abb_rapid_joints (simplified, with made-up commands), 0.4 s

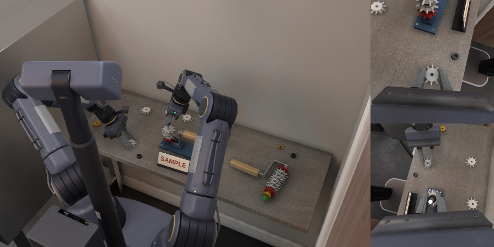R joints -23 58 11 66 0 61 104, 509 136 138, -15 42 -89, 95 30 -2, 19. L joints 57 43 40 103 -22 41 94, 446 283 19, 13 -49 -86, -97 -25 0, 32. Torso joints 511. Base. Camera -430 -478 1192, 63 36 -69, 46 -89 -4
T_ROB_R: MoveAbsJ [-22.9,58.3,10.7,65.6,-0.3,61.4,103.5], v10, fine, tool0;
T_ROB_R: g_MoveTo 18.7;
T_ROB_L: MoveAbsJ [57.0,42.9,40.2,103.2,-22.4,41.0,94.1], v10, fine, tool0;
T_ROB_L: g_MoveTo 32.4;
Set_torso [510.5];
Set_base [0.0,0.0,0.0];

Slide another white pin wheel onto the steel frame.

T_ROB_R: MoveAbsJ [-19.5,59.7,12.3,69.0,1.2,55.6,99.4], v80, fine, tool0;
T_ROB_R: g_MoveTo 30.7;
T_ROB_L: MoveAbsJ [56.6,42.8,39.7,103.3,-22.7,40.8,94.5], v10, fine, tool0;
T_ROB_L: g_MoveTo 0.4;
Set_base [0.0,-0.1,0.0];
